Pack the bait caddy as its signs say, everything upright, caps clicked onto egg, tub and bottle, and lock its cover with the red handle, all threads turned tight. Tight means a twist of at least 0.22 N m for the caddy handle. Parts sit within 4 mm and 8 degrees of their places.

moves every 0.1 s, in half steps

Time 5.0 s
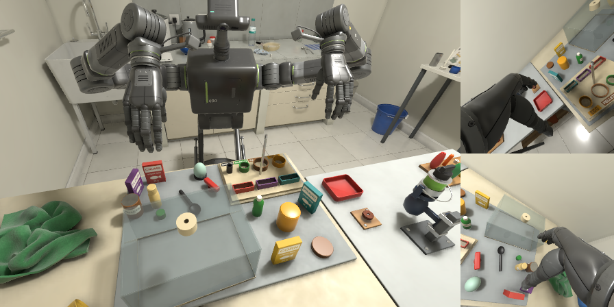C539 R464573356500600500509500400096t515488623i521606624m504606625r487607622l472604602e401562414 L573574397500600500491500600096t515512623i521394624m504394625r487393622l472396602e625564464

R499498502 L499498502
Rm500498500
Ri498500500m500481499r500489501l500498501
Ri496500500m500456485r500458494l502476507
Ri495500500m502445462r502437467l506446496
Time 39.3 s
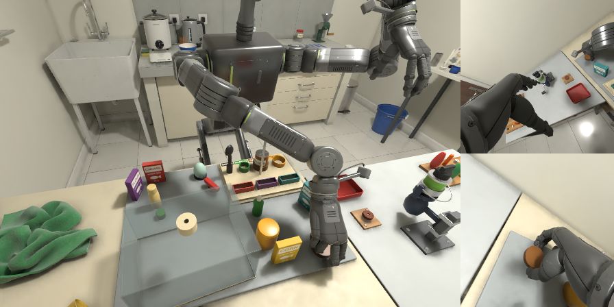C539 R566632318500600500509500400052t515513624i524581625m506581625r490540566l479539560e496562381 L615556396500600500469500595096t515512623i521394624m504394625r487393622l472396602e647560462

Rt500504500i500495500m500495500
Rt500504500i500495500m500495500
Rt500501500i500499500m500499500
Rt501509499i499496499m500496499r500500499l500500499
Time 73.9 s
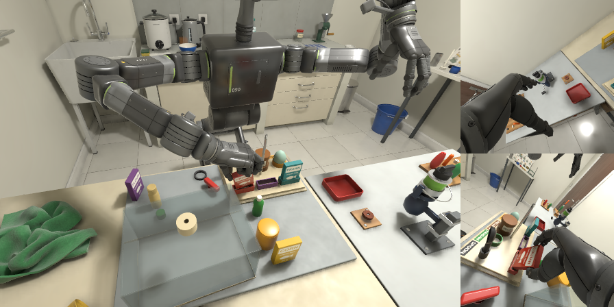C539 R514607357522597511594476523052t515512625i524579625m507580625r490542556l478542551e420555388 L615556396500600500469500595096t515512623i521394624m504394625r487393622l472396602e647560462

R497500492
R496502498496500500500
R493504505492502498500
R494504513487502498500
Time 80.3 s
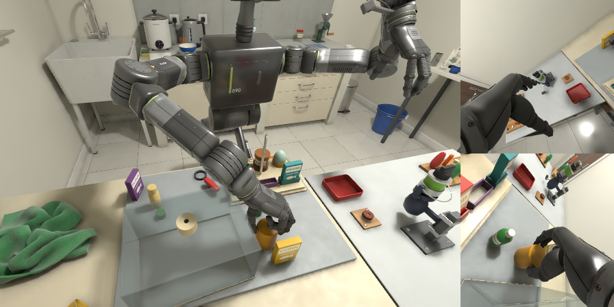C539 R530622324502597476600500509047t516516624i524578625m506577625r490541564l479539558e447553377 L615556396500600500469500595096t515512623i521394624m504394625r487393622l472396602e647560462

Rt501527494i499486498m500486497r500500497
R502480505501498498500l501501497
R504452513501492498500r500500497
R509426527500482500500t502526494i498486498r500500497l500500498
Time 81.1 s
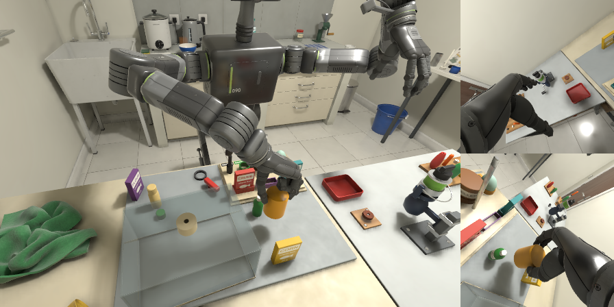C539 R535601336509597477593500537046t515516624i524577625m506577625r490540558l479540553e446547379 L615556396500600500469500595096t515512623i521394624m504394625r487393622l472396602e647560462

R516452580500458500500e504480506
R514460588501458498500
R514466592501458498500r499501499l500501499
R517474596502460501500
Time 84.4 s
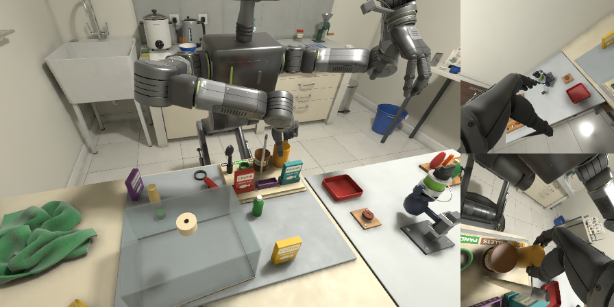C539 R550613394523597495526499596046t516516625i524577625m505576625r490543556l478542551e460552376 L615556396500600500469500595096t515512623i521394624m504394625r487393622l472396602e647560462

R497510501
R497510501
R497512501
R497512501
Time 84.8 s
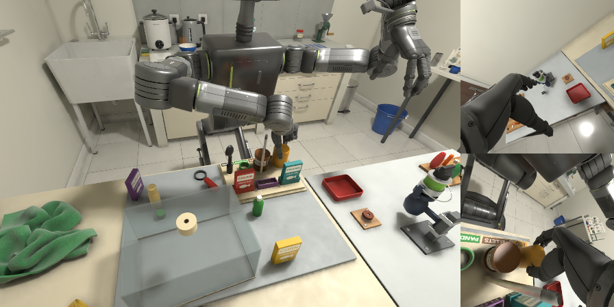C539 R550615394523597495527499596046t516516625i524577625m505576625r490543556l478542551e460553376 L615556396500600500469500595096t515512623i521394624m504394625r487393622l472396602e647560462

R497510501
R499510502
R499510502
R497514501
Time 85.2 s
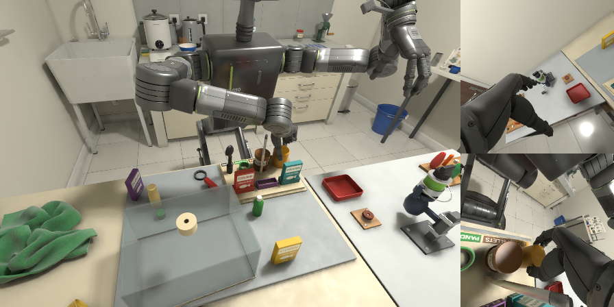C539 R550617394523597495527499596046t515516624i524577625m505576625r490543556l478542551e461554376 L615556396500600500469500595096t515512623i521394624m504394625r487393622l472396602e647560462

R497516501
R498516499
R498516499
hold
R498498499500500500500
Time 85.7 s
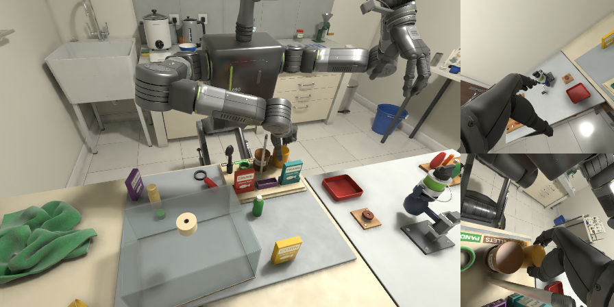C539 R550617394524597495527499596046t514516624i524577625m505577625r490543556l478542551e460555376 L615556396500600500469500595096t515512623i521394624m504394625r487393622l472396602e647560462

hold
hold
hold
hold
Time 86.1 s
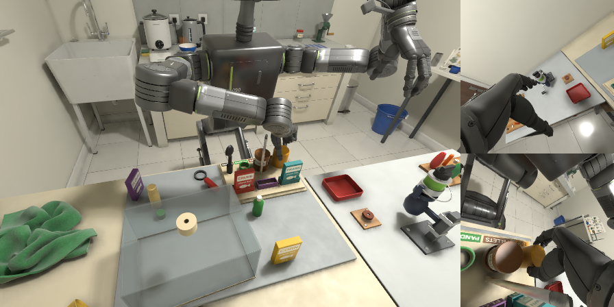C539 R550617394523597495527499596046t515516624i524577625m505577625r490543556l478542551e460554376 L615556396500600500469500595096t515512623i521394624m504394625r487393622l472396602e647560462

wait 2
Rt502529493i498485497m500486496
Rt501510499i499495500m500495499
Rt500499500i500501500m500501500
Rt500499500i500501500m500501500
Rt500498500i500502500m500501500
Rt500498500i500502500m500502500
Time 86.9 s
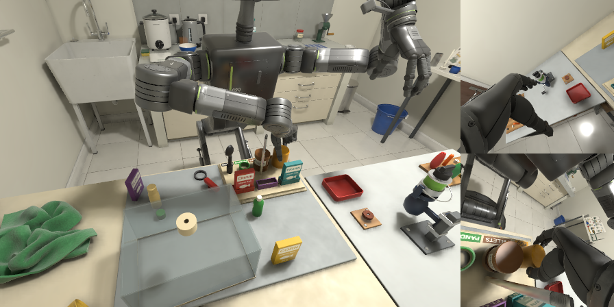C539 R550617394523597495527499596051t515514625i524580626m505579626r490543556l478542551e460554376 L615556396500600500469500595096t515512623i521394624m504394625r487393622l472396602e647560462

R497498501t500494500i500505500m500505500r500499501l500499501
Rt500494500i500507500m500508500r500499502
Rt500496500i500504500m501505500r500498506l501498505
Rt500499500i499500500m501501500r500499504l501499504
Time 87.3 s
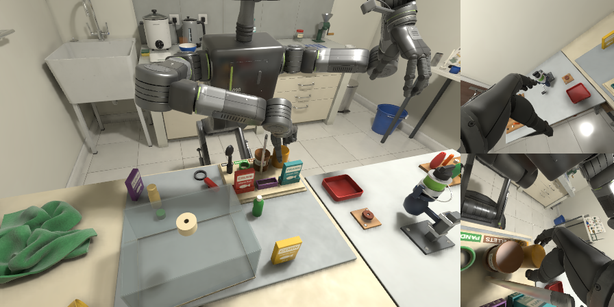C539 R550617394523597495527499596063t515508625i524586626m506586626r490542558l478540552e460554376 L615556396500600500469500595096t515512623i521394624m504394625r487393622l472396602e647560462

R499496502t500501500r500499507
R499484502r500499505l501498503
R497470501r500498503
R497462501r500500502l500499502
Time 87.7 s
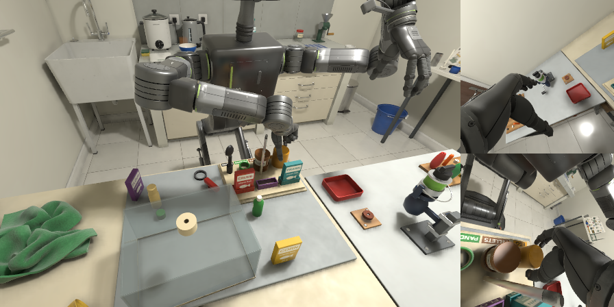C539 R550614394524597495527499596061t515509625i523584626m506585626r490540565l479538557e460553376 L615556396500600500469500595096t515512623i521394624m504394625r487393622l472396602e647560462

R497464501501500503500t500502500i500498500m500497500r500500501l500501502
R500474500503500513500t500504500i500496500m500495500l500501502
R503488499505500525500t500504500m500495500
R504498497508498533500t500504500i500496500m500495500
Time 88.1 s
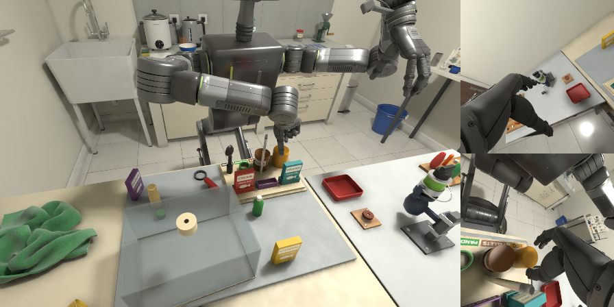C539 R550610394516599496527499596054t515512625i523581626m506581626r490540566l479539559e464550376 L615556396500600500469500595096t515512623i521394624m504394625r487393622l472396602e647560462

R504498497508498533500t500504500i500495500m500494500
R501498498504500522500t500504500i500495500m500494500
Rt500504500i500495500m500494500
Rt500504500i500494500m500494500
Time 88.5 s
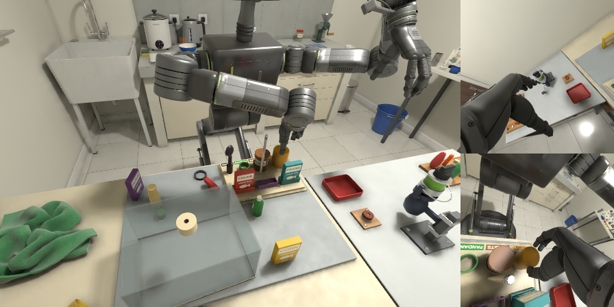C539 R550610393500600500526500596043t515516625i523576626m506574626r490540566l479539559e472548377 L615556396500600500469500595096t515512623i521394624m504394625r487393622l472396602e647560462

Rt500504500i500494500m500494500
Rt500504500i500494500m500494500
Rt500505500i500494500m500494500
Rt500505500i500494500m500494500
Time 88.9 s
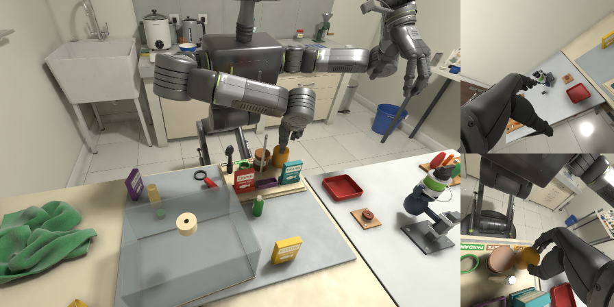C539 R550610393500600500527500596031t515521625i523568626m506566626r490540566l479539559e472548377 L615556396500600500469500595096t515512623i521394624m504394625r487393622l472396602e647560462

Rt500505500i500494500m500494500
Rt500505500i500494500m500494500
Rt500506500i500494500m500494500
Rt500506500i500494500
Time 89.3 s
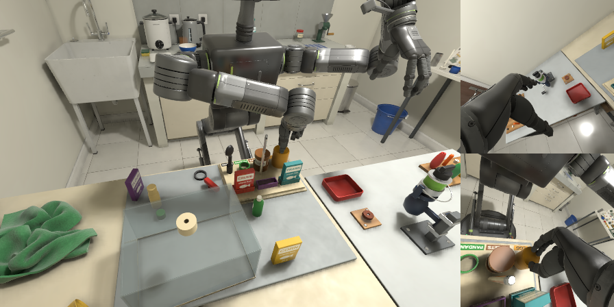C539 R550610393500600500527500596017t515527625i523561626m506559626r490540566l479539559e472548377 L615556396500600500469500595096t515512623i521394624m504394625r487393622l472396602e647560462

Rt500506500
Rt500506500
Rt500506500
Rt500503499i500498499m500499499
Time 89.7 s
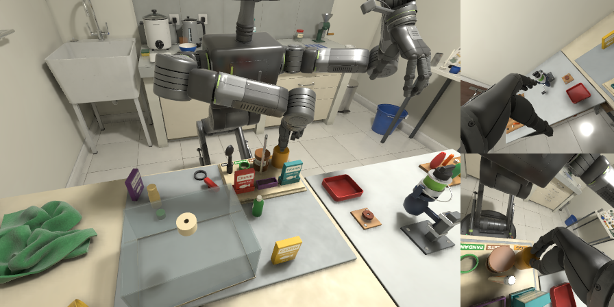C539 R550610393500600500527500596007t515534625i523557626m506556626r490540566l479539559e472548377 L615556396500600500469500595096t515512623i521394624m504394625r487393622l472396602e647560462

R499500502t500503500i500500499m500500499
R499506502
R497510501m500501500
R497512501
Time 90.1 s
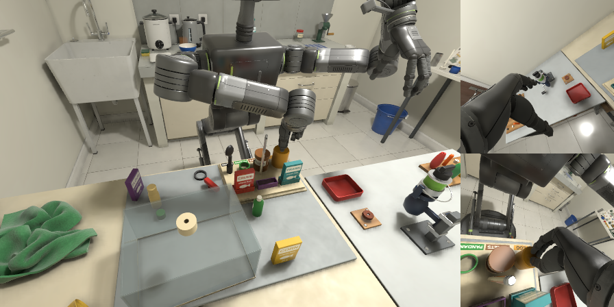C539 R550610393500600500527500596004t516537625i523556625m506556625r490540566l479539559e472549377 L615556396500600500469500595096t515512623i521394624m504394625r487393622l472396602e647560462

R496516503
R496520503t499500500
R496524503
R497530501
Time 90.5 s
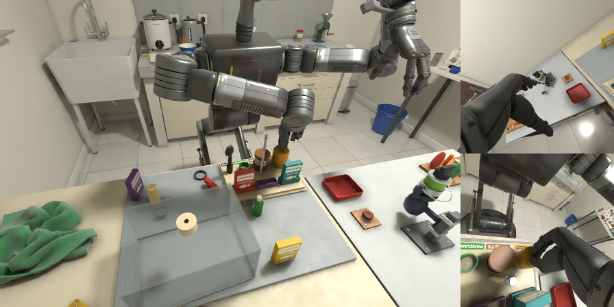C539 R550611393500600499527501596005t515537625i523556625m506557625r490540566l479539559e472549377 L615556396500600500469500595096t515512623i521394624m504394625r487393622l472396602e647560462

R496532503i500500501
R496532503
Rt498499500
hold
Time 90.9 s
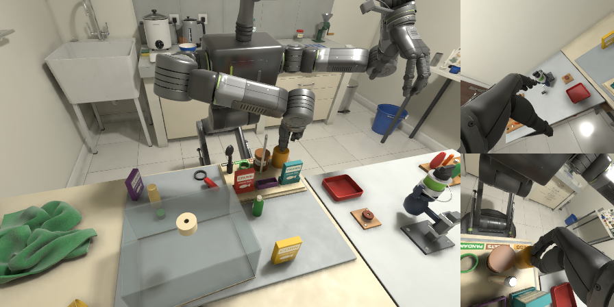C539 R550611393500600499527501596003t516537624i523555625m506557625r490540566l479539559e472549377 L615556396500600500469500595096t515512623i521394624m504394625r487393622l472396602e647560462

Ri501501500
Rt498500500
R496520500t498494500i501509500m500506500
R496494500t497486500i502516500m500511500
R489472486501502498500t497478500i502524500m500517500
R482452455499510493500t499477500i501525499m500518500
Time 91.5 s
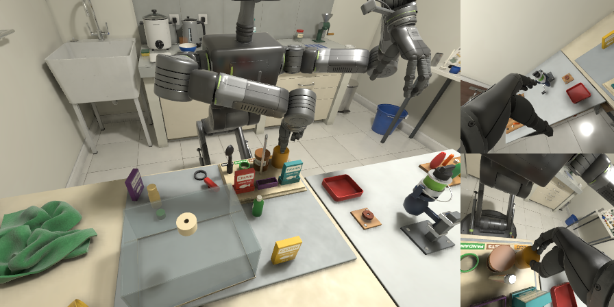C539 R550609392500600500527500596027t514526624i525570625m506567625r490540566l479539559e472548377 L615557396500600500469500595096t515512623i521394624m504394625r487393622l472396602e647560462

R469452428496518489500t501490500i499509500m500510500
R463468412495520488500t502499501i498499501m500503501
R461486403493522487500t501503501i499494502
R461498403493522487500
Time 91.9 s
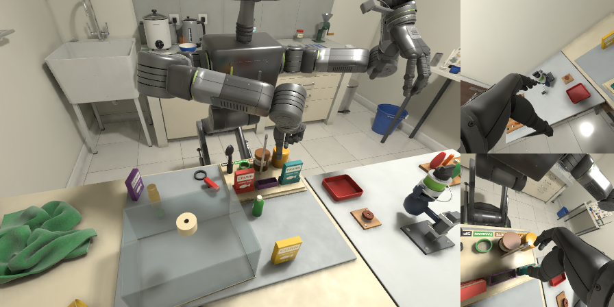C539 R544603376507600496539501592045t515516624i524578625m506576625r490540566l479539559e462548377 L615556396500600500469500595096t515512623i521394624m504394625r487393622l472396602e647560462

R456506404495524488500i500498500
R451514411495524488500
R446524415493524487500e453518501
R444528420492522489500
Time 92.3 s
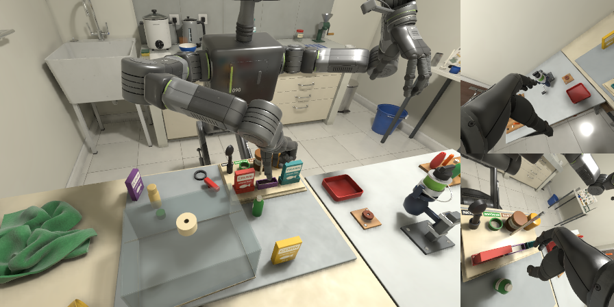C539 R535606357514598490554500584043t515518625i524576626m506576626r490540566l479539559e452551377 L615556396500600500469500595096t515512623i521394624m504394625r487393622l472396602e647560462

R448528429494520490500
R457526443496516491500
R470522461496512494500
R485510481
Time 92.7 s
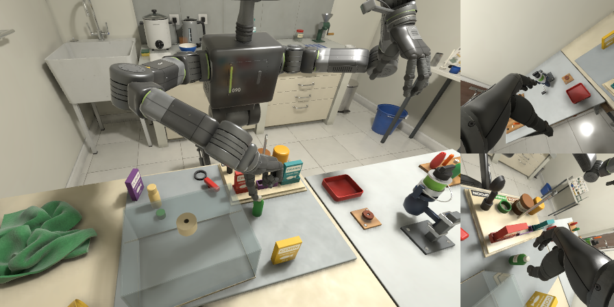C539 R527611345519597485563499577043t515518625i524576626m506576626r490540566l479539559e445555378 L615556396500600500469500595096t515512623i521394624m504394625r487393622l472396602e647560462

hold
hold
hold
hold
R498510504
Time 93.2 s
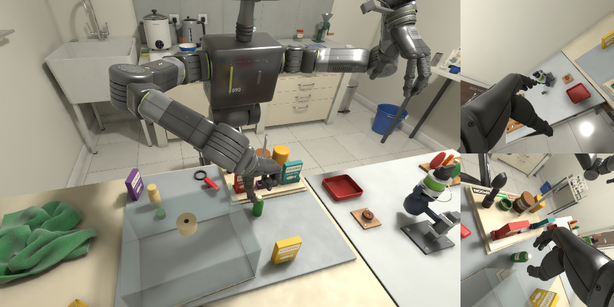C539 R526611344519597485564500577043t515518625i524576626m506576626r490540566l479539559e445556378 L615556396500600500469500595096t515512623i521394624m504394625r487393622l472396602e647560462

R500522504
R500534504
R500538504t500502500i500498500m500498500
R498538504t500505499m500497499
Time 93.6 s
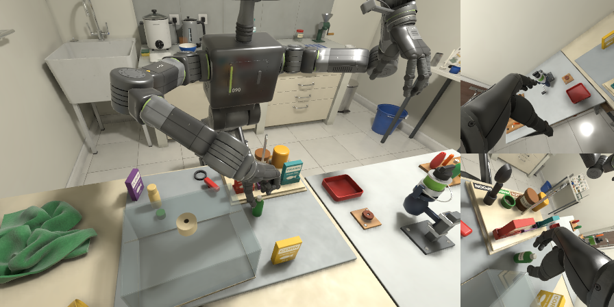C539 R526617345519597485564500577042t515518625i524575626m506576626r490540566l479539559e445558377 L615556396500600500469500595096t515512623i521394624m504394625r487393622l472396602e647560462

R497532501t500502500i500498500m500497500
R497522501t500505500i500495500m500495500
R499512502i500495500m500495500
R499504502t500504500i500495500m500495500
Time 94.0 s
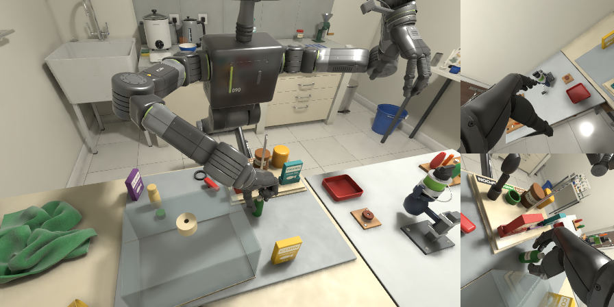C539 R526623345519597485564500577032t515523624i524570626m506570625r490540566l479539559e445561377 L615556396500600500469500595096t515512623i521394624m504394625r487393622l472396602e647560462

Rt500504500i500494500m500495500
Rt500504500i500495500m500495500
Rt500504500i500494500m500495500
Rt500499500i500499500m500495500
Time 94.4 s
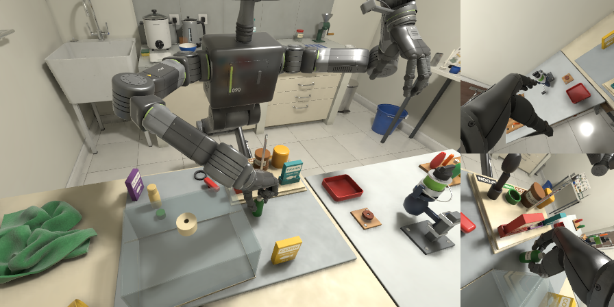C539 R526623345519597485564500577024t515526625i524565626m506565626r490540566l479539559e445561377 L615556396500600500469500595096t515512623i521394624m504394625r487393622l472396602e647560462

Rt500505499i500497499m500498499
Rt501513497i499495498m500496498r500501498l500501498
Rt502518495i499493498m500495497r500500497l501500497
Rt501513497i499495499m500496498l501500497
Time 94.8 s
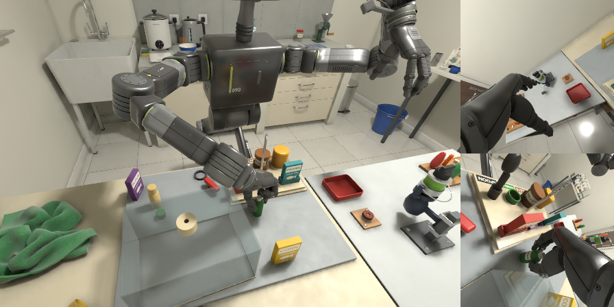C539 R526623345519597485564500577022t515527624i524564625m506564625r490541564l479539558e445561377 L615556396500600500469500595096t515512623i521394624m504394625r487393622l472396602e647560462

R498480504500498500500t501513497i499493498m500494498r500500497l501501497
R497452510500494500500i499492498r500500497l501500498
R496418518500488500500t501513497r500500497l500500498
R494400530500480500500r500500497l500500498
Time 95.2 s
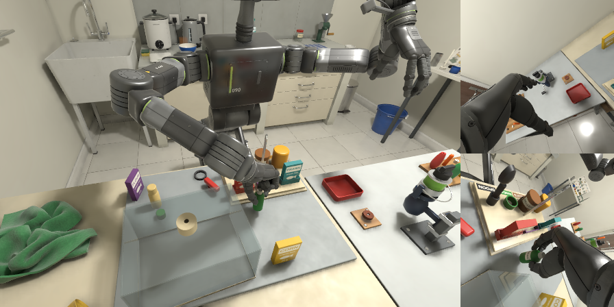C539 R526615346519597486561500579022t515527624i524564626m506564625r490540561l479539555e444558377 L615556396500600500469500595096t515512623i521394624m504394625r487393622l472396602e647560462

R491392540500470500500t502514496m499493497l500500498
R488394552500464500500t502515496i498492498r500501497l500501498e499454511
R481414569500462500500t502517495i498491497m500492497l500501498e489460513
R473448589500462500500t502518495m500492497e472470515
